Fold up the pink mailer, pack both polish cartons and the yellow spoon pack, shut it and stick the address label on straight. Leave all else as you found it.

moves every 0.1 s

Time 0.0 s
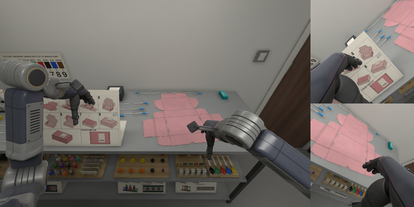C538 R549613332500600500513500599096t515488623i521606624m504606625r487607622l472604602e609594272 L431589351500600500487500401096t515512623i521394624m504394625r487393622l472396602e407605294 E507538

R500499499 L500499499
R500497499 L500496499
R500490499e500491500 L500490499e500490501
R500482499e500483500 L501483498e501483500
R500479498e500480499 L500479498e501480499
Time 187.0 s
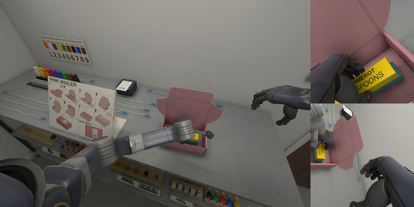C543 R593587328517596522444491583065t515506624i520587625m504586625r487587622l472589609e625580236 L538657357502600507475507403035t515480624i522431625m505430625r487430622l472421610e453614309 E516543

Lt500501500i500499500m500499500r500499500l500498500
Lt500501500i500498500m500498500r500497500l500497500
Lt500502500i500497500m500497500r500496500l500496500
Lt500503500i500496500m500496500r500495500
Lt500509499i500488499m500488500r500489500l501491499
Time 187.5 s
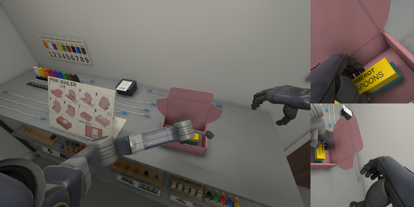C543 R593587328517596522444491583065t515506624i520587625m504586625r487587622l472589609e625580236 L538657357502600507475507403041t515484624i522428626m504427625r487426622l472417610e453614309 E516543

Lt500511499i500486499m500486500r500487500l501489498
Lt500508500i500489500m500490500l501493498
Lt500503500i499495500l500497499
Ll500501500
Ll500503501
hold
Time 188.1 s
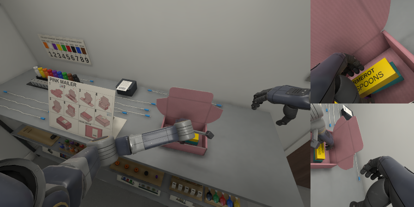C543 R593587328517596522444491583065t515506624i520587625m504586625r487587622l472589609e625580236 L538657357502600507475507403065t515494624i521413625m504413625r487413622l473410609e453614309 E516543

hold
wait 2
R497500500501500501500 L499496499
R492505505507501504500 L499483499
R486511512514502507500 L497468499
R481517516519502510500 L487460500499500498500e489490508
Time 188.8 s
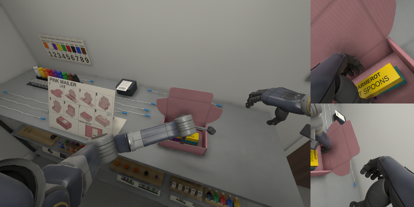C543 R589591333510593535447475581065t515506624i520587625m504586625r487587622l472589609e622587234 L537648356502600507475507403065t515494624i521413625m504413625r487413622l473410609e453612311 E516543

R478519519522503512500 L475459501498500495500e477493505
R475520520523504513500 L460468502497501493500e464503494
R474520519523505513500 L449478502497501491500e455511483
R475519517520510513500 L445483502496501490500e454512476
R476515514517514513500 L446483503496501490500e459511473
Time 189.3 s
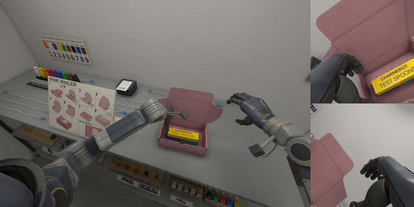C543 R576601345496572569469433568065t515506624i520587625m504587625r487587622l472589609e602619227 L513633358518598501475505403065t515494624i521413625m504413625r487413622l473410609e432615305 E516543

R479508508511517511500e429545503 L449482506496500489500e466508473
R484504502503521510500e426536510 L453482509496500488500e472505476
R488503499497522509500e444521513 L466480519495501485500
R490500499495522507500 L481477530495502481500
R488496510498520505500 L494476539495501479500
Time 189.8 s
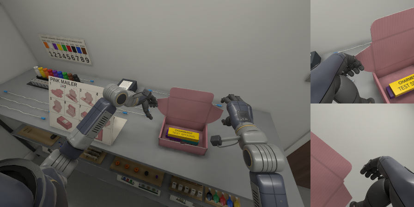C543 R569602347510571570504429571065t515506624i520587625m504587625r487587622l472589609e572635233 L497623367542590493474505404065t515494624i521413625m504413625r487413622l473410609e420616296 E516543

R482493527504515503500 L504476543496501478500
R477492540508509501500 L509479540497501479500
R477494544510504499500 L508483534497500482500
R484501540509501498500 L505488522498500488500
R495510532507500498500 L503494507
